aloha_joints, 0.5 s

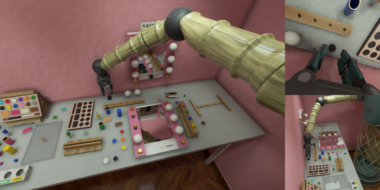R joints 90 37 54 69 97 54 -107, 902 -370 883, 9 -7 -99, 65 76 0, 44. Torso joints 844. Camera 284 7 1541, 43 -55 -72, -79 -61 0
[1.571, 0.640, 0.935, 1.200, 1.696, 0.942, -1.872, 0.39, 0.844]

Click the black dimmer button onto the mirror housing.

[1.543, 0.627, 0.936, 1.168, 1.694, 0.921, -1.879, 0.39, 0.844]
